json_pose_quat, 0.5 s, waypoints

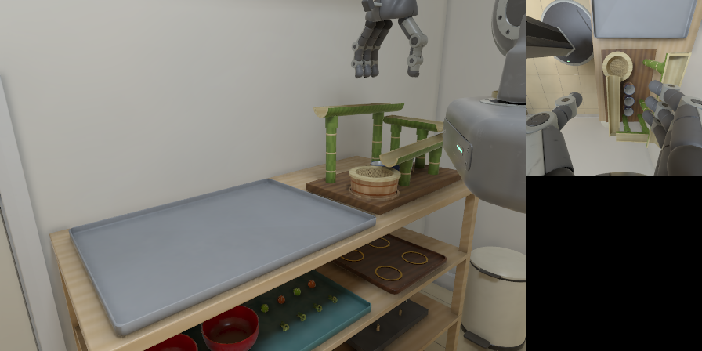R 251 -437 348, 0 0 -100, 80 -60 0, 111, tips 0 -68 176, 30 66 178, 0 66 178, -30 66 178. Base. Camera 240 513 355, 33 -90 -29, -94 -33 -4
{"arm": {"position": [0.251, -0.437, 0.348], "rotation": [0.001, 0.896, 0.445, 0.000], "gripper": 0.111, "thumb": [0.000, -0.068, 0.176], "index": [0.030, 0.066, 0.178], "middle": [0.000, 0.066, 0.178], "ring": [-0.030, 0.066, 0.178]}, "base": [0.000, 0.000, 0.000]}

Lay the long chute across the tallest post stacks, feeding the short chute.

{"done": true}
